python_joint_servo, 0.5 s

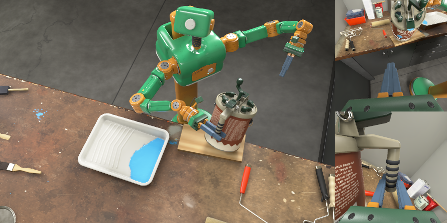R joints 86 63 -67 115 -145 34 25, 534 -143 240, 92 39 0, 33 -79 52, 24. L joints 102 85 -62 81 -50 95 -43, 361 282 185, 45 -67 -59, -83 -56 0, 0. Torso joints 715. Camera 1051 -520 1492, -49 16 -85, 42 90 -7
right.servo_j([1.509, 1.103, -1.175, 2.004, -2.523, 0.599, 0.442])
right.gripper.move(0.024)
left.servo_j([1.784, 1.492, -1.074, 1.421, -0.873, 1.663, -0.747])
left.gripper.move(0.000)
torso.move(0.715)

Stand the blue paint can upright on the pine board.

right.servo_j([1.342, 1.198, -1.145, 1.924, -2.518, 0.487, 0.650])
right.gripper.move(0.000)
left.servo_j([1.786, 1.494, -1.072, 1.423, -0.872, 1.665, -0.746])
